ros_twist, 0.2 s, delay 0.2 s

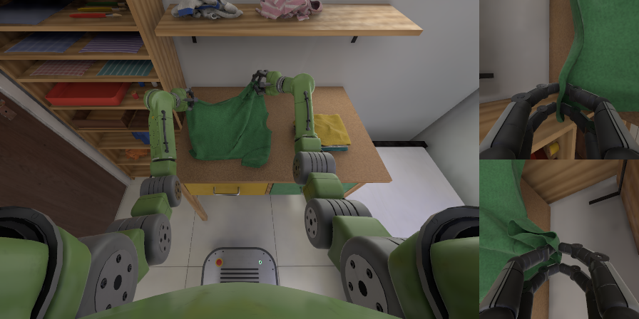R 832 -77 1026, 72 58 -39, 47 1 88, 0, tips 19 -9 145, 18 6 143, -18 5 143, -18 -5 143. L 791 240 964, 80 -14 -58, -58 0 -81, 0, tips 19 9 146, 18 -6 145, -18 -8 146, -18 7 144. Base. Head 0 57. Camera 104 1 1502, 54 0 -84, 0 -100 0

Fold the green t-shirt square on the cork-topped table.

right_twist: {linear: {x: -0.029, y: 0.009, z: 0.001}, angular: {x: 0.00, y: 0.00, z: 0.00}}
right_gripper: {position: 0.000}
right_thumb: {thumb_x: 0.000, thumb_y: 0.000, thumb_z: 0.000}
right_index: {index_x: 0.000, index_y: 0.000, index_z: 0.000}
right_middle: {middle_x: 0.000, middle_y: 0.000, middle_z: 0.000}
right_ring: {ring_x: 0.000, ring_y: 0.000, ring_z: 0.000}
left_twist: {linear: {x: -0.032, y: 0.011, z: -0.002}, angular: {x: 0.00, y: 0.00, z: 0.00}}
left_gripper: {position: 0.001}
left_thumb: {thumb_x: 0.000, thumb_y: 0.000, thumb_z: 0.000}
left_index: {index_x: 0.000, index_y: 0.000, index_z: 0.000}
left_middle: {middle_x: 0.000, middle_y: 0.000, middle_z: 0.000}
left_ring: {ring_x: 0.000, ring_y: 0.000, ring_z: 0.000}
cmd_vel: {linear: {x: 0.027, y: -0.009}, angular: {z: 0.00}}
head: {pan: 0.00, tilt: 0.00}
